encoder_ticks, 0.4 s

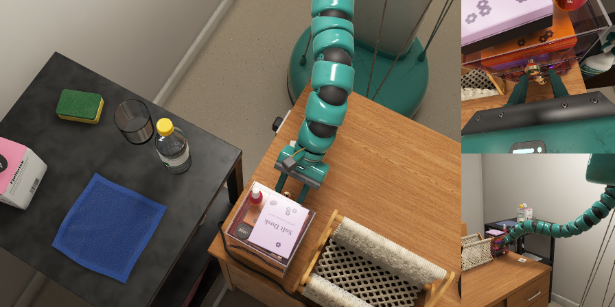R joints -40 14 11 14 -5 -20 31, 808 70 93, 68 1 -73, 1 -100 0, 42. Torso joints 748. Camera 1155 178 1367, -28 -21 -94, -50 86 -4
1589,2210,2168,2203,1988,1817,2405,42,748

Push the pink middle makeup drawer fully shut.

1590,2186,2168,2247,1987,1781,2424,79,748
